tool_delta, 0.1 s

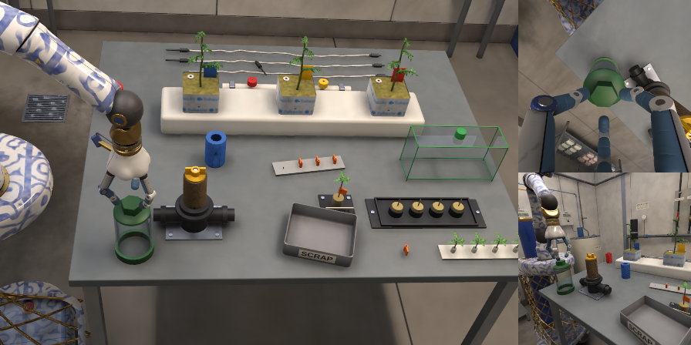R -183 1133 1003, 1 100 0, 90 -1 43, 50, tips 0 -33 146, 28 17 146, -29 16 146. Base. Camera 1326, 6 72 69, 100 -9 0

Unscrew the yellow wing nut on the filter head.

R503521480501501530502t500499500i502501500m499501500 B500500500
